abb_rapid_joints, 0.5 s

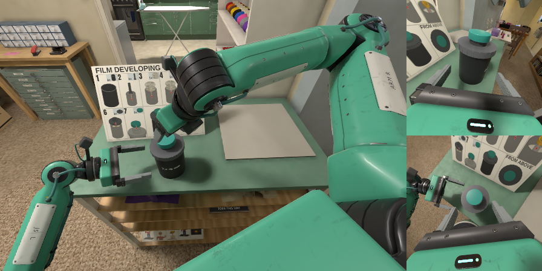R joints 111 44 -90 138 -101 80 76, 454 -101 1070, 52 20 -83, 37 -93 1, 84. L joints 25 23 -28 112 -87 68 -48, 501 -1 927, -3 -97 -25, -100 4 0, 110. Torso joints 575. Camera 127 -35 1368, 64 -30 -71, -43 -90 0
T_ROB_R: MoveAbsJ [111.4,43.8,-89.5,138.2,-101.0,79.7,75.9], vmax, fine, tool0;
T_ROB_R: g_MoveTo 83.6;
T_ROB_L: MoveAbsJ [25.1,22.8,-27.5,112.1,-87.4,68.2,-47.9], vmax, fine, tool0;
T_ROB_L: g_MoveTo 109.8;
Set_torso [574.8];

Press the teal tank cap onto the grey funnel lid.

T_ROB_R: MoveAbsJ [114.0,45.4,-86.5,140.5,-96.2,81.5,76.5], vmax, fine, tool0;
T_ROB_L: MoveAbsJ [25.8,25.6,-24.8,113.2,-83.8,69.9,-47.4], vmax, fine, tool0;
